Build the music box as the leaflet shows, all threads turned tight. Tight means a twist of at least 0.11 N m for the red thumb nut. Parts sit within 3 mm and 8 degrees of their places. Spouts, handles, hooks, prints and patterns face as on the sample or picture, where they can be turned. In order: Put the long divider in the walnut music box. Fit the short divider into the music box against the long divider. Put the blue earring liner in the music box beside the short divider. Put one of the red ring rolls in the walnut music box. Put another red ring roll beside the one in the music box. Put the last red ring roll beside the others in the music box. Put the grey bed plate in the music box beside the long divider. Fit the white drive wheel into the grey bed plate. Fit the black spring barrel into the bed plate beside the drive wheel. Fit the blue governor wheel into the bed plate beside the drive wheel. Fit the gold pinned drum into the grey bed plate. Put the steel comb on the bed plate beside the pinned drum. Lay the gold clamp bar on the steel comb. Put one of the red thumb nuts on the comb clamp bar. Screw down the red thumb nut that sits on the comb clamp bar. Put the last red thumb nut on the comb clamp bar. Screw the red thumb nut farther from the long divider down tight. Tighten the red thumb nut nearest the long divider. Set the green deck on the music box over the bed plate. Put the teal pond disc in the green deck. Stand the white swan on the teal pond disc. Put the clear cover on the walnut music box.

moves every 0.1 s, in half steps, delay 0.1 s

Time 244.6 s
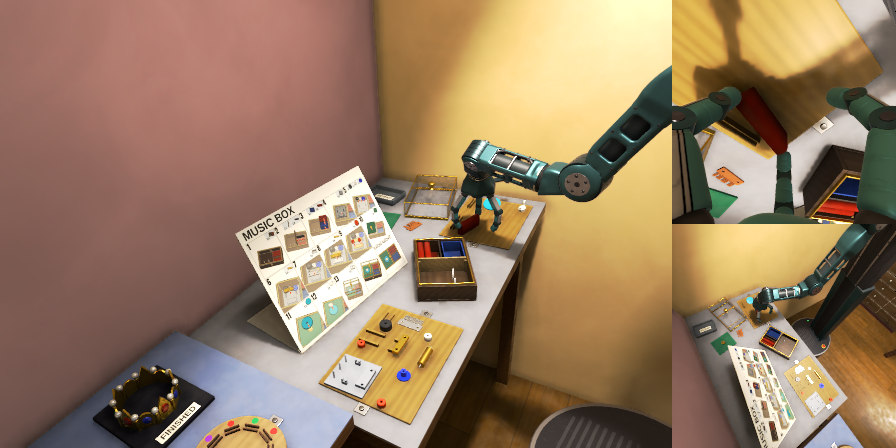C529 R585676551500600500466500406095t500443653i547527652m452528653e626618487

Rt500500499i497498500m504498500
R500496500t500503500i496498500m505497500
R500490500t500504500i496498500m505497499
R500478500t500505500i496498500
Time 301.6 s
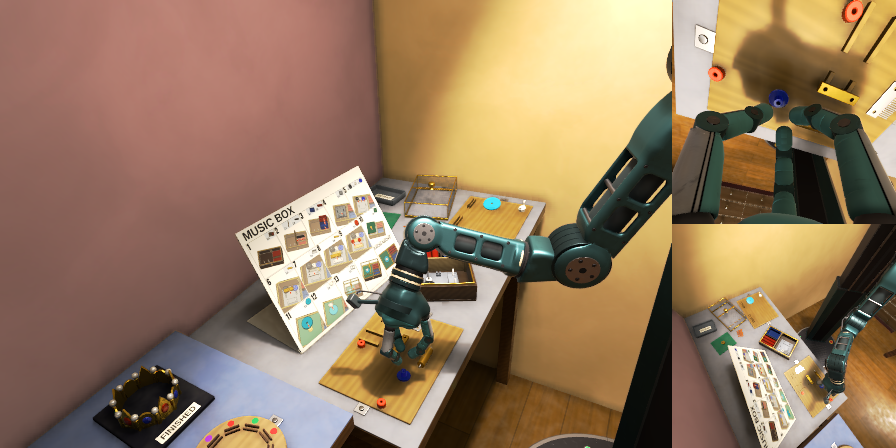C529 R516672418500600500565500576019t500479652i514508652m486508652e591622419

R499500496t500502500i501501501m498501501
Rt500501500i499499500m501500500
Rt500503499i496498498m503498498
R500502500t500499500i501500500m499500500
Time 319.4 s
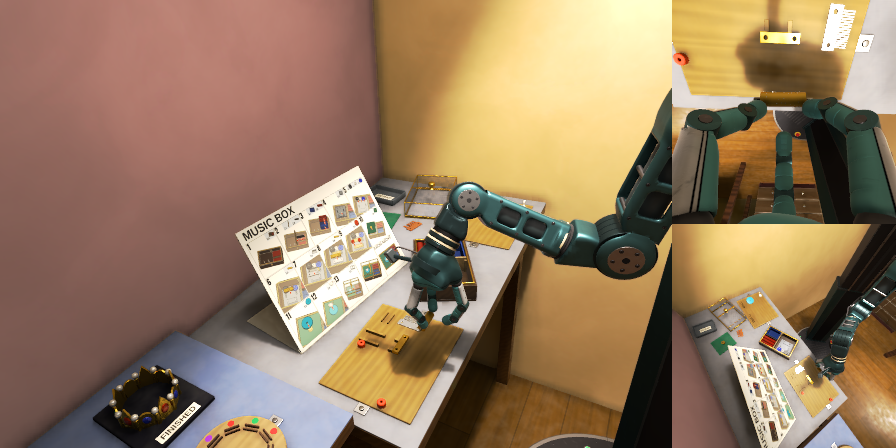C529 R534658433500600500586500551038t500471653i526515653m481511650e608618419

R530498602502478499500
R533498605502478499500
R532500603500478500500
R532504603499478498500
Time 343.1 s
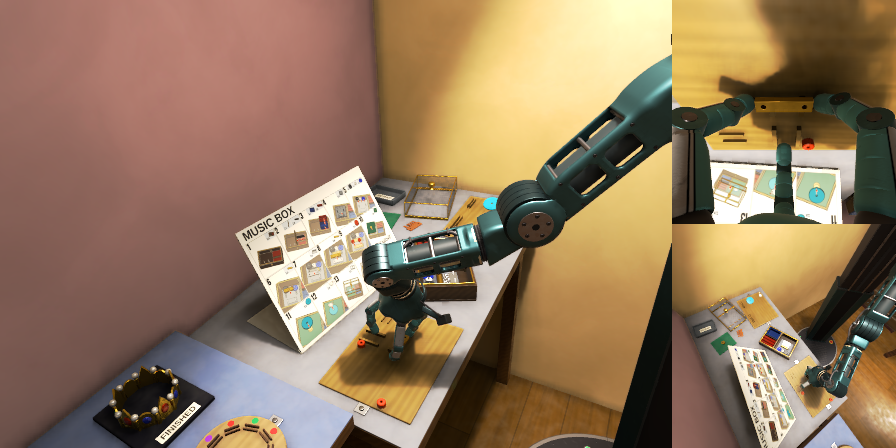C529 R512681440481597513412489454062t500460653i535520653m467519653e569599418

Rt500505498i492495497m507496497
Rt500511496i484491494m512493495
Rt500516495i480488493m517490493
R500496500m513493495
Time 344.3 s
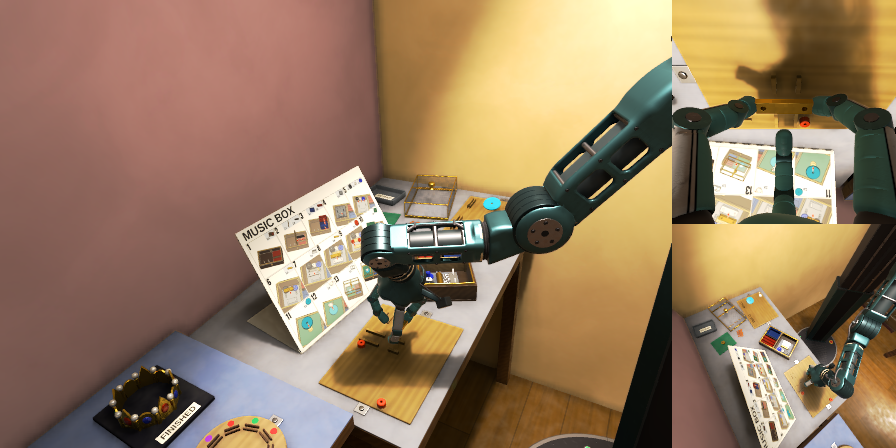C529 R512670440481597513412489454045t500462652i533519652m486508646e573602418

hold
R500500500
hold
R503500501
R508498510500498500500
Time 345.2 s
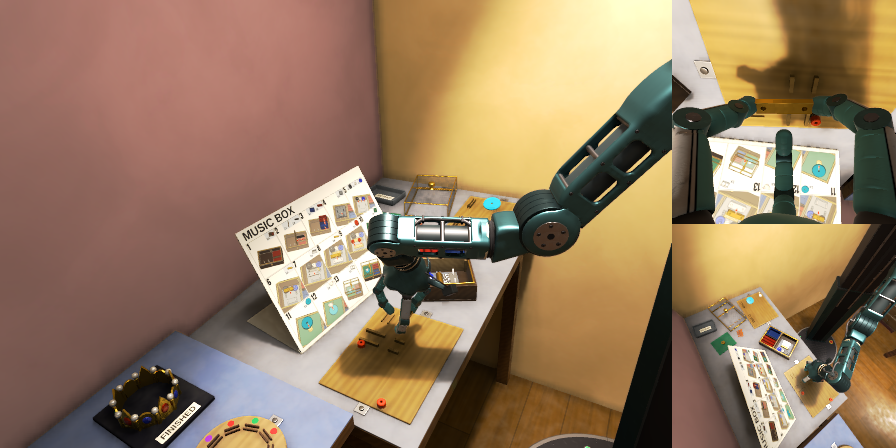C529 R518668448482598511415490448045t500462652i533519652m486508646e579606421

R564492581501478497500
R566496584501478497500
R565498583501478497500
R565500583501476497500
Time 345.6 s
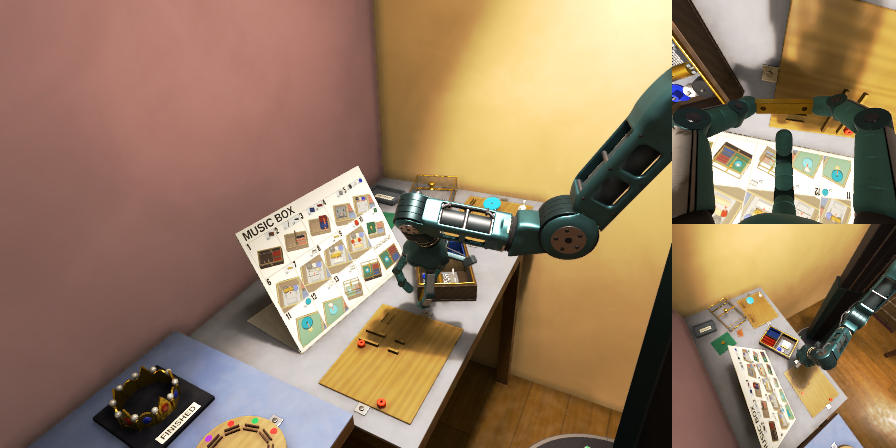C529 R532667466482598507425491435045t500462652i533519652m486508646e591612426

R565500583501476497500
R566502584501478497500
R564506579499478498500
R553512568499482498500
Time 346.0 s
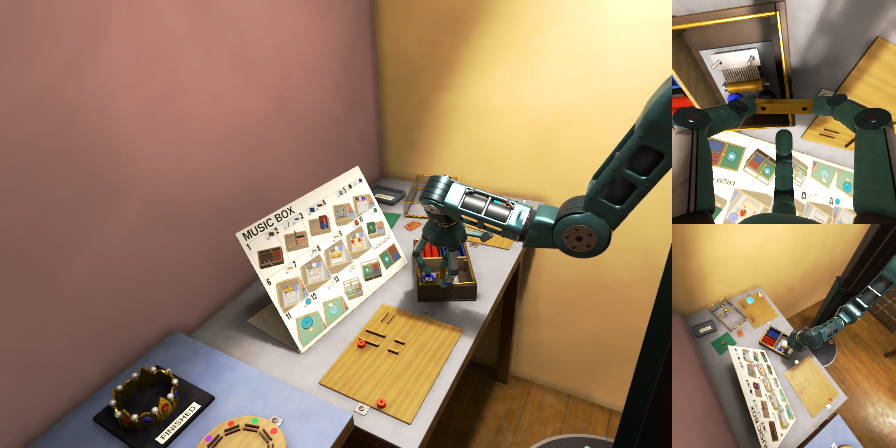C529 R545668483482598504437491423045t500462652i533519652m486508646e599614430

R541520553501486497500
R525524533502490499500
R513524517
R504520505
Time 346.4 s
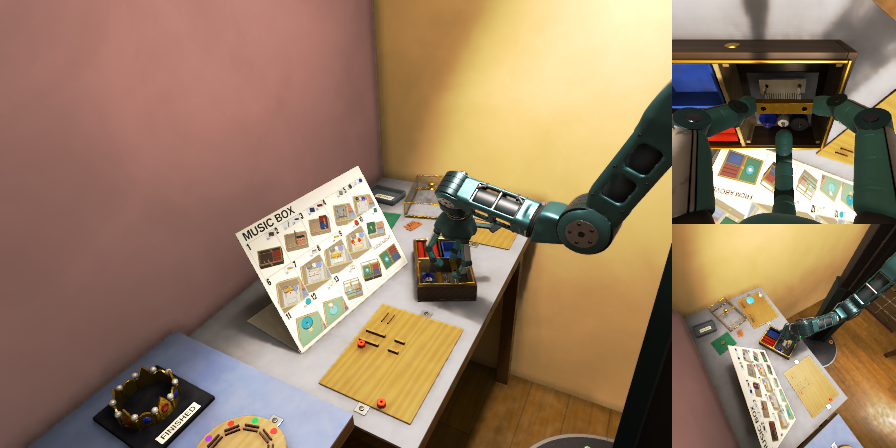C529 R552672491482598502443492418045t500462652i533519652m486508646e602615432

R501512502
R500506500
Rt500517495i480488494
hold
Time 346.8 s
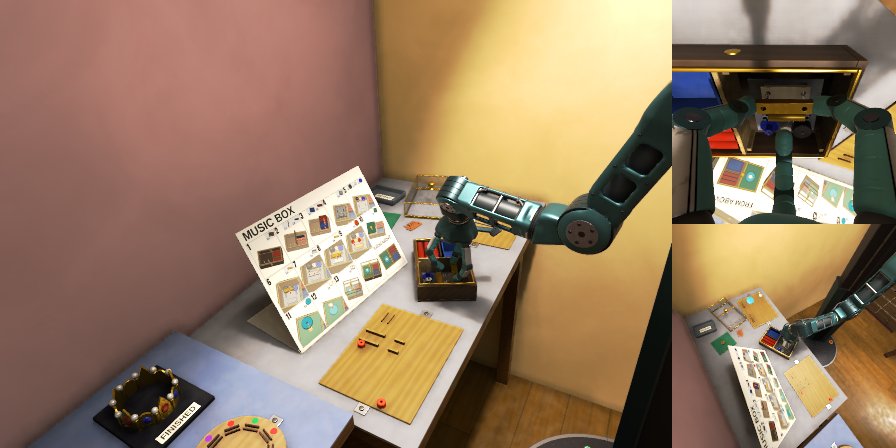C529 R552674491482598503443492418045t500462652i533519652m486508646e602615432

hold
R499500498
R499502498499500498500
R499508498
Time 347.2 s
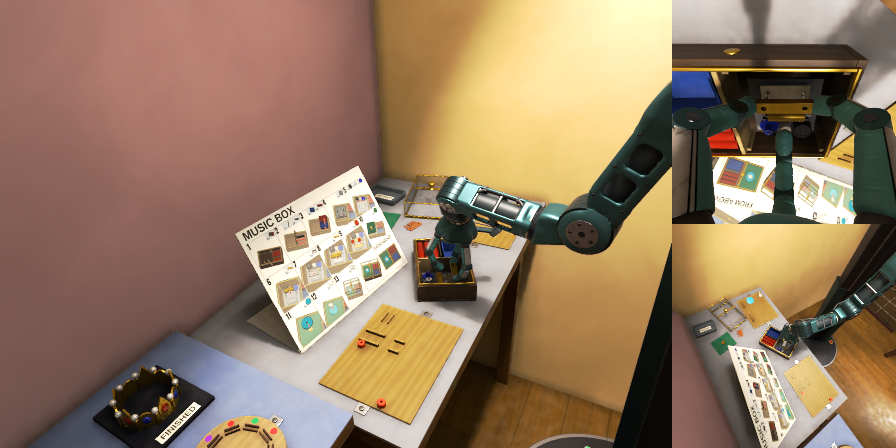C529 R552675491483598503443492418046t500462652i533519652m486508646e602615432

R500512500
R500514500
R500512500
R500508500
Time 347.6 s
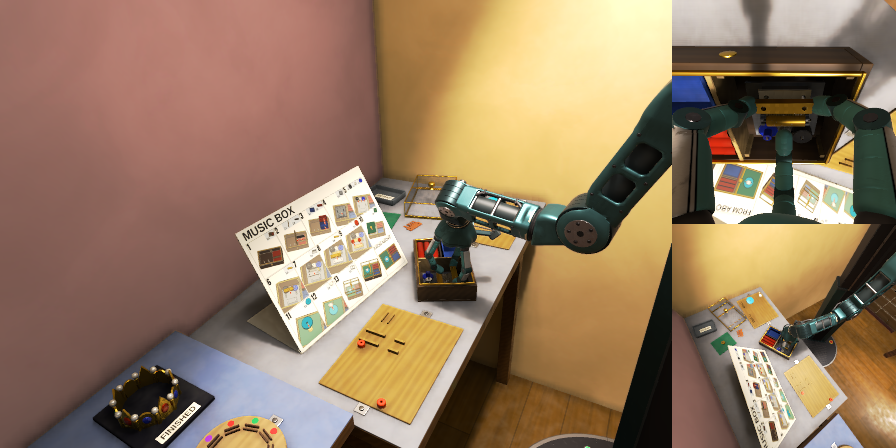C529 R552677491483599502443492418045t500462652i533519652m486508646e601614432

hold
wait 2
Rt500509498i490494497
Rt500501500i500500501
Rt500499500i501500500m499501500
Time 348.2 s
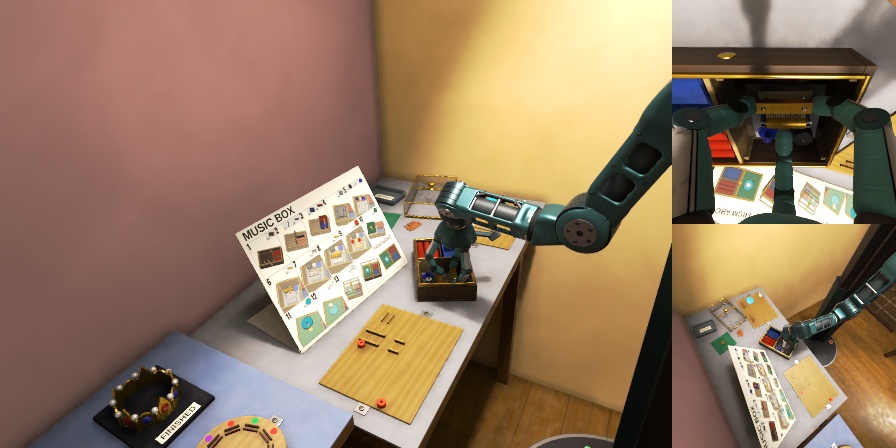C529 R552678491483599502443492418046t500461652i534519652m486508646e601614432

Rt500499500i501501500m498501500
Rt500498499i502501499m497502500
Rt500498500
Rt500494500i506503500m488507504
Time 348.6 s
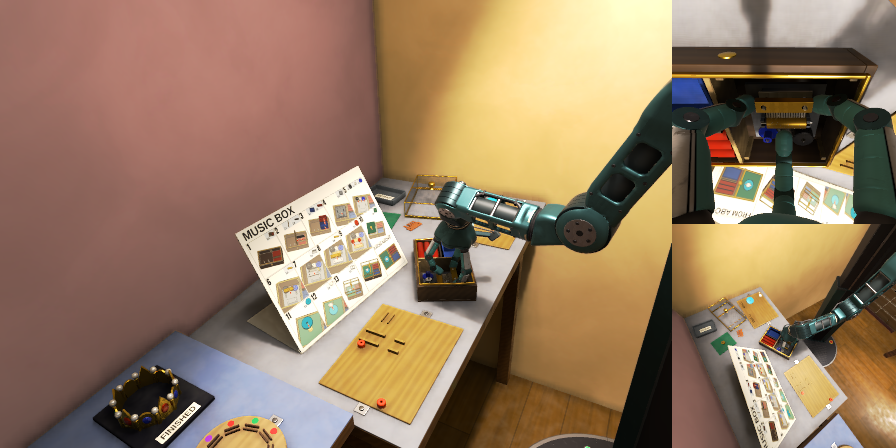C529 R552678491483599502443492418050t500459652i534520653m484509646e601614433

Rt500496500i507504500m483510505
R501500497t500499500i508504500m483510505
Rt500502500i508505499m488507502
R502498495m493504501
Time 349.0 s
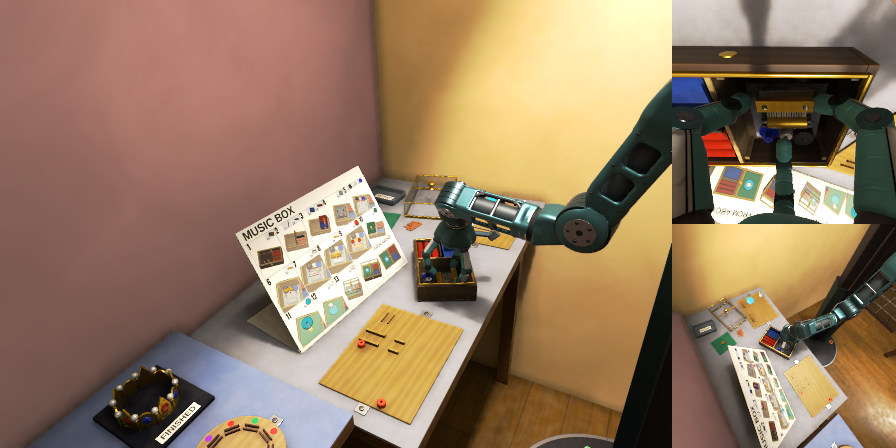C529 R551678492483598502443492418066t500455652i536521653m468519652e601614433

R502492495i508505499
R502482493i509505500
R500472494i509505500
R500464494499500498500
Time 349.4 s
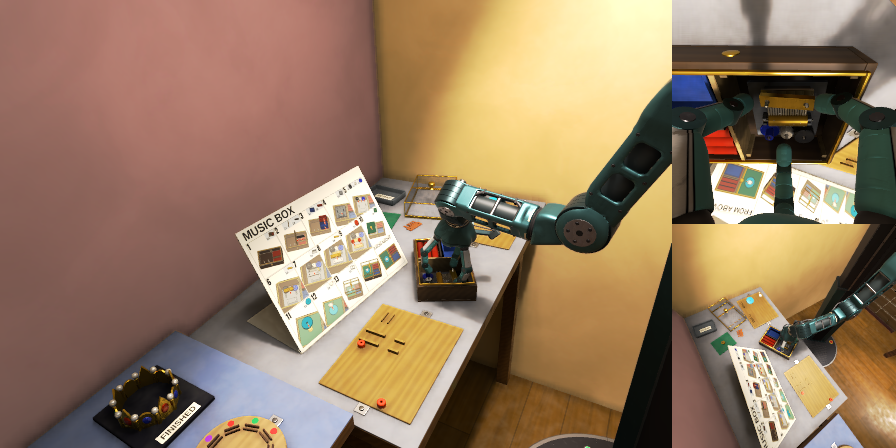C529 R552675491483599502443492418072t500456652i540523652m463521652e601615432

R499460498i502501500
R501464502i495497500
R501474504i493496500
R501484502500500500500
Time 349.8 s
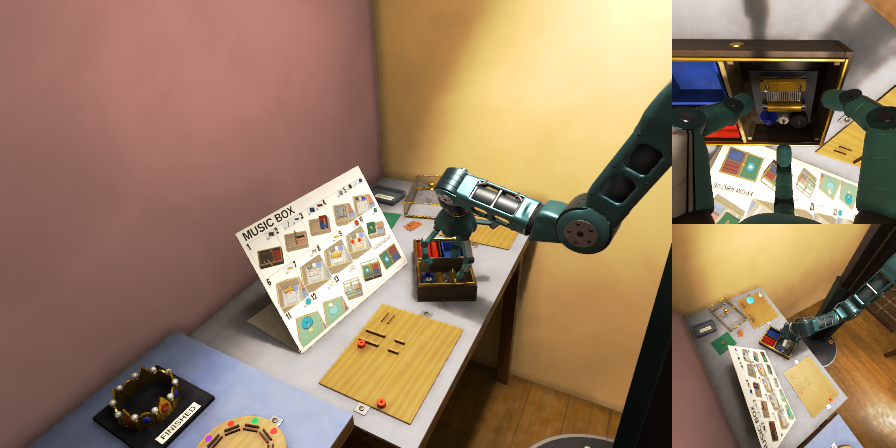C529 R552668491484599502443492418074t500457652i542525652m463521652e601614432

Ri496498500
hold
hold
R494500489502496499500t500505500i496498500m504497500
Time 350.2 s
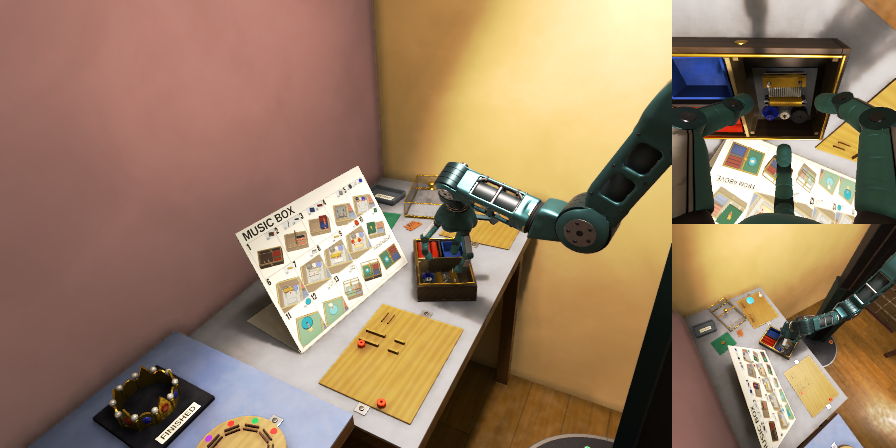C529 R552666491484599502443492418070t500457652i538522652m463521652e601614432

R486500473502490499500t500511500i491495500m509495500
R473500450503480497500t500512500i490494500m510494500
R462500433502474495500t500512500i490494500m510494500
R454500417504468494500t500512500i490494500m510494500
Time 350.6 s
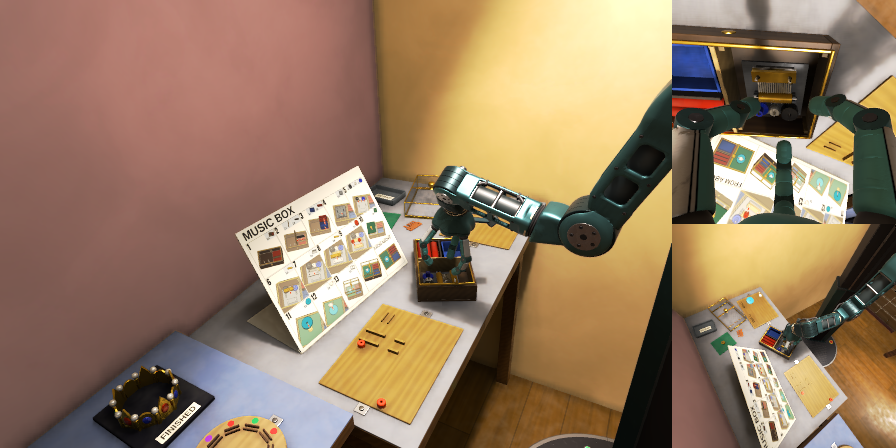C529 R548666484485599503451495413050t500467652i530517652m471517652e601615428

R449500408504464494500t500502500i496498500m503498500
R447500404504462494500t500505498i494496498m506497498
R448502406502462495500t500502500i499499500m501499500
R449502408502462495500t500504500i497498500m503498500
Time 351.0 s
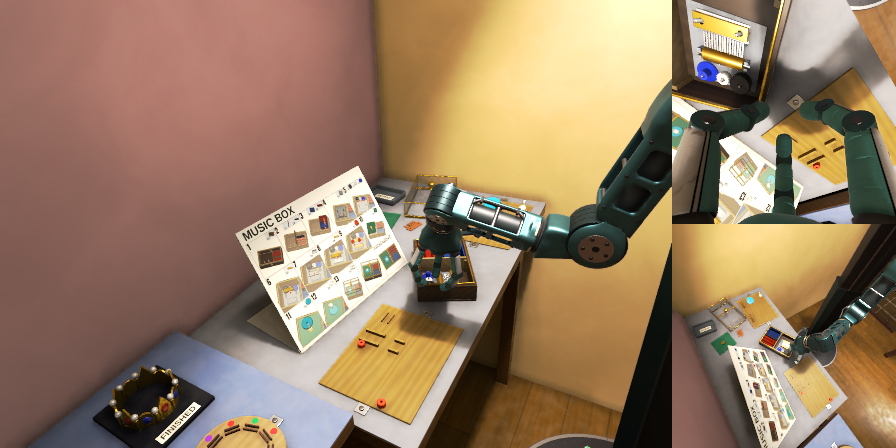C529 R537666465489599503475500403034t500475652i522513652m479512651e600616421

R448500406502460495500t500502501i498499501m502499501
R447500404500460496500t500502499i497498499m503498499
R447500404500462496500t500509496i489494495m510494495
R448500406500462496500t500501500i499499500m501499500
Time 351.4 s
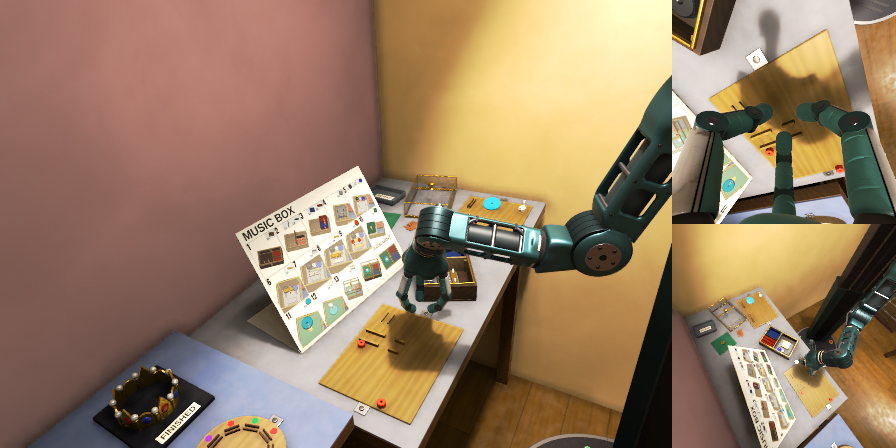C529 R526667445492600502504502400027t500478652i519511652m481511651e596615416

R448502406500462496500t500505499i494497498m506497498
R446506407500462496500t500495502i504503503m495503503
R448512406500462496500
R448516406499462496500
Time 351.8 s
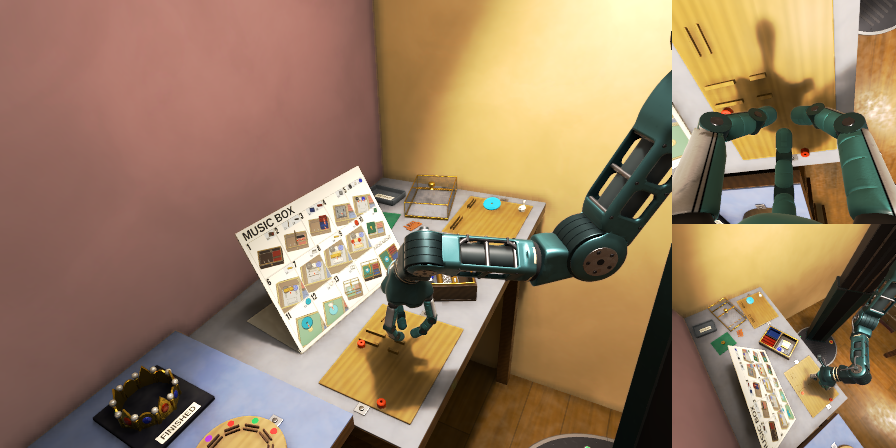C529 R515668425496600502531503405021t500481651i516509651m484509651e588612409

R449520410499464496500m498501501
R455520419499466496500
R462518431499472496500
R473514450499480498500
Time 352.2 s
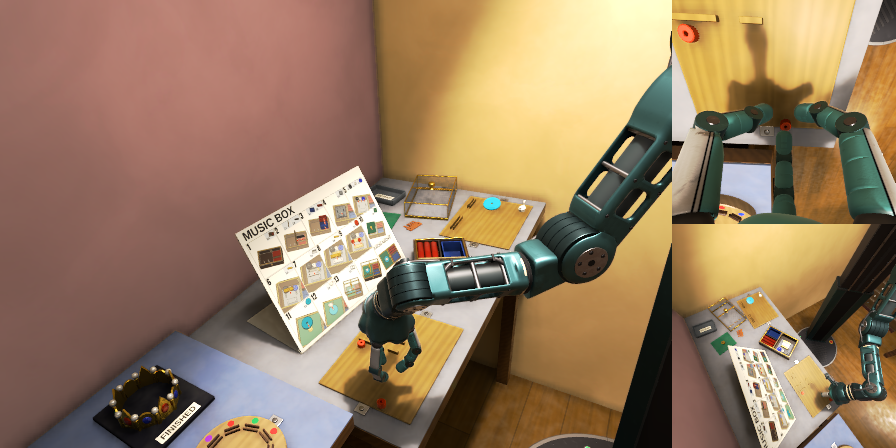C529 R506672407499600501554501416027t500478652i518511652m481511652e579606403

R484508470500488500500
R493504488498494501500
hold
R500500500
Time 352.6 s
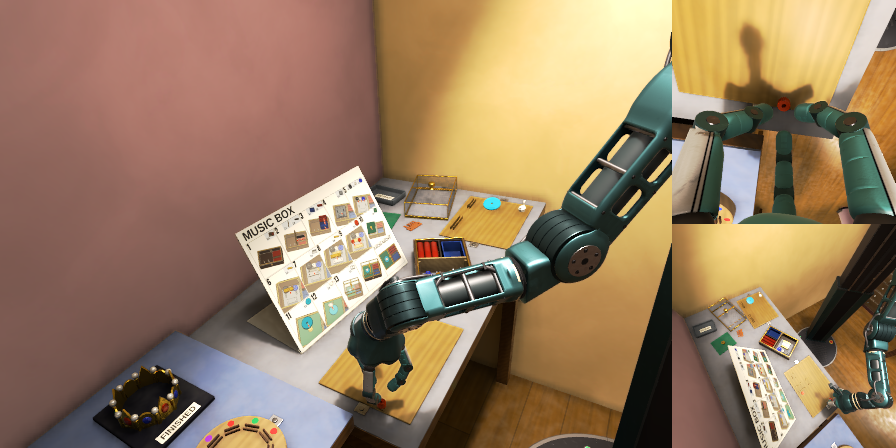C529 R502673401500600500561500421027t500478652i519511652m481511652e577605401

hold
R500502500
R500512500
R500524500
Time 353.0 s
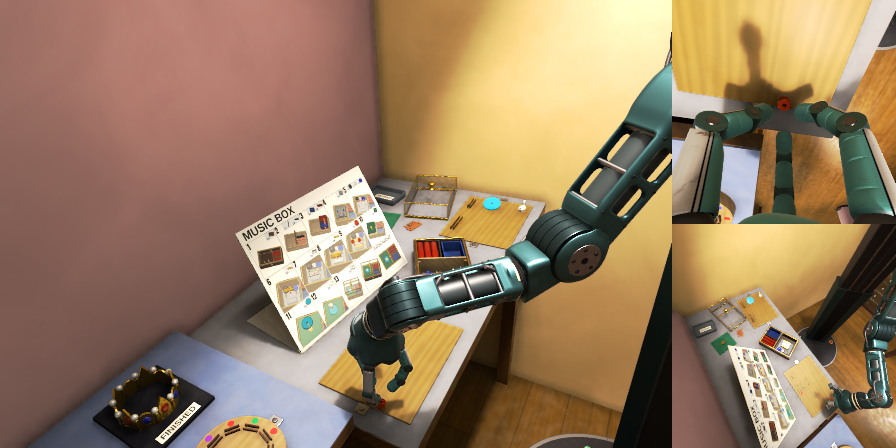C529 R502674401500600500561500421027t500478652i519511652m481511652e577604401

R500534500
R498542501
R501536502
R500522500
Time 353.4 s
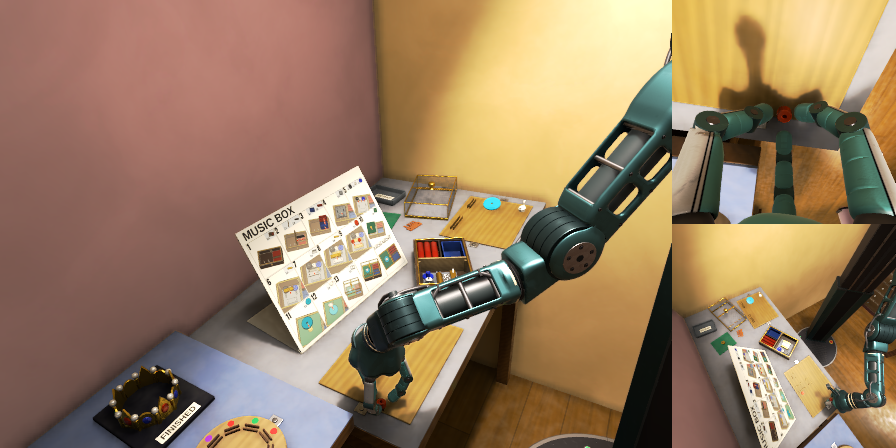C529 R502682401500600500561500421027t500478652i519511652m481511652e574602401

R500508500
hold
hold
hold
hold
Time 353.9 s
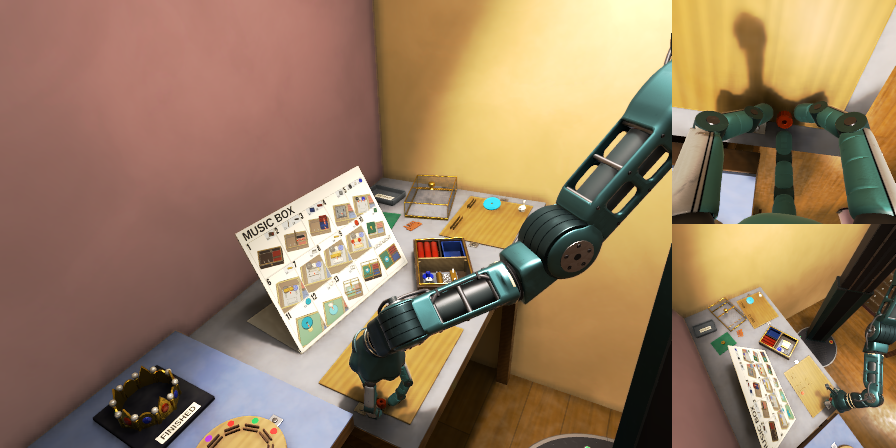C529 R502683401500600500561500421027t500478652i518511652m481511652e573602401

R503502501i501501500
hold
Ri502501501
R500502500t500500501
hold
Rt500501501i499500501m502499500
Rt500505500i496498500m504498500
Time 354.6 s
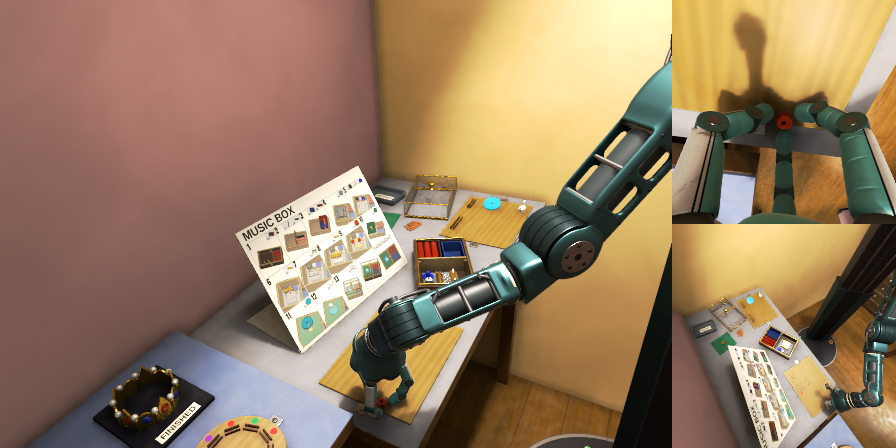C529 R503683401500600500561500421027t500479653i519511652m481511652e574602401

hold
Rt500506500i495497500m504498500
Rt500505500i496498500m504498500
Rt500505500i496498500m504498500
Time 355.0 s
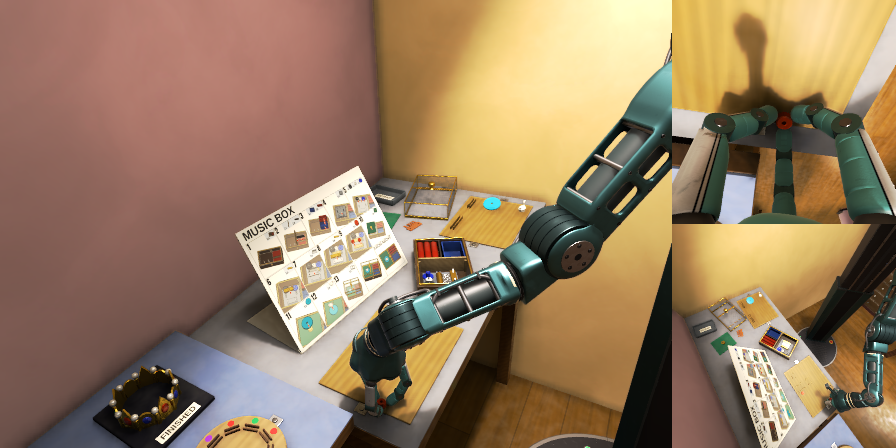C529 R502683401500600500561500421016t500485653i514508652m486508653e574602401

Rt500505500i496497500m504497500
Rt500502498i497498498m503498498
Rt500506496i492495495m508495495
Rt500510494i487493492m513492492
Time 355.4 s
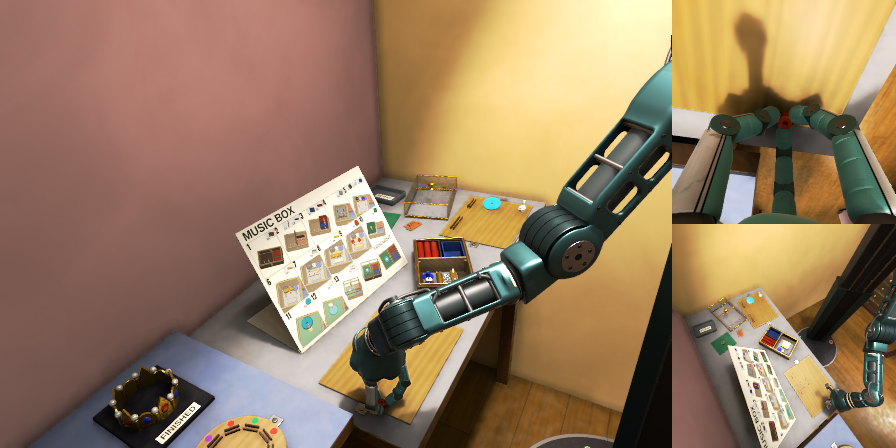C529 R503683401500600500561500421013t500486652i513507652m487508652e574602401

Ri487492492m514492492
R500498500
R500492500
R500478500
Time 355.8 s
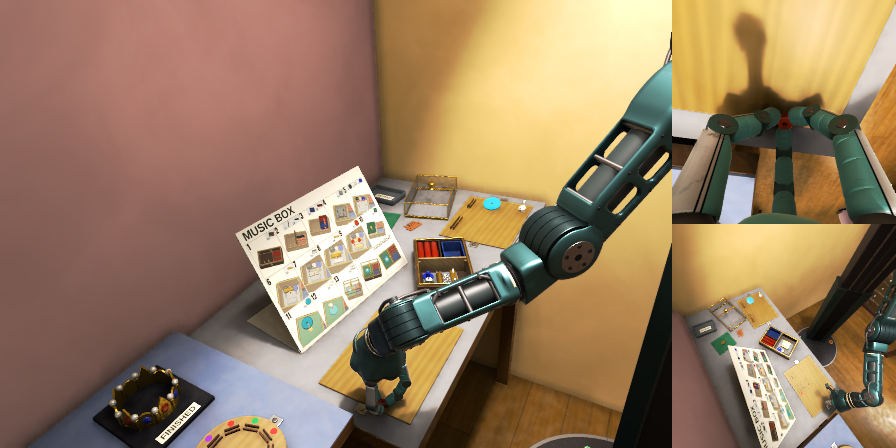C529 R503683401500600500561500421011t500487652i512507652m488507652e574603401

R499466498
R499458498
R500458500
R500466500
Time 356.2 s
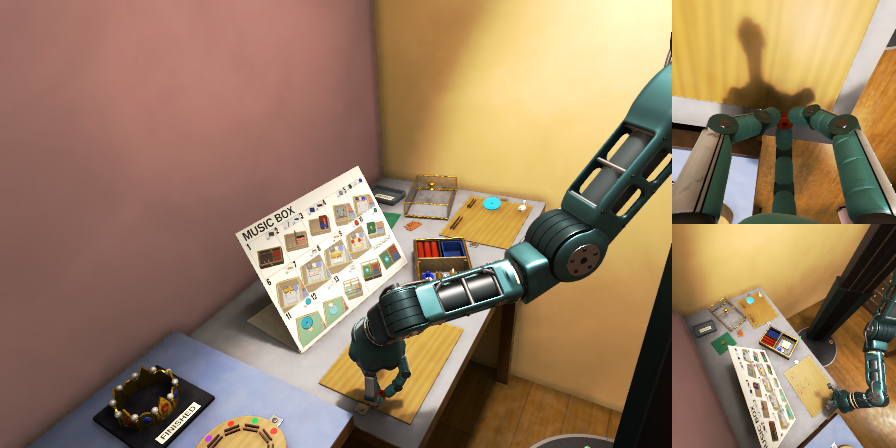C529 R503675401500600500561500421011t500487652i512507652m488507652e577605401

R500476500
R500488500
hold
hold
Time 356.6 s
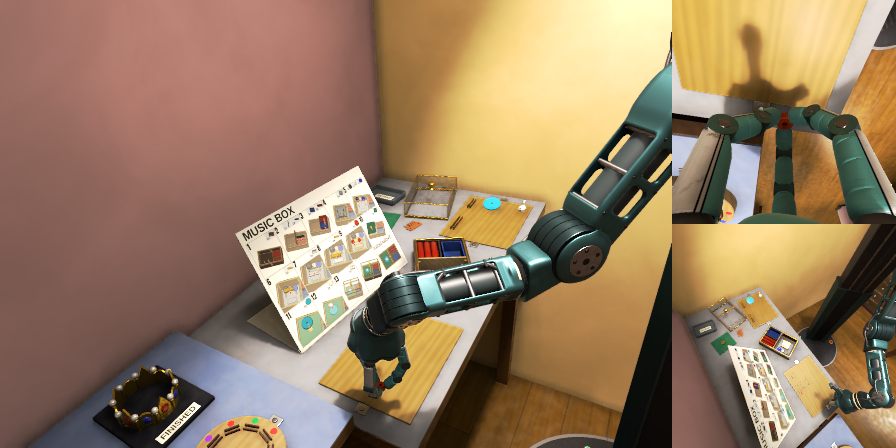C529 R503671401500600500561500421011t500487652i512507652m488507652e577605401

R507496512500502500500
R516494530500504500500
R530490553500508500500
R542486572500510500500
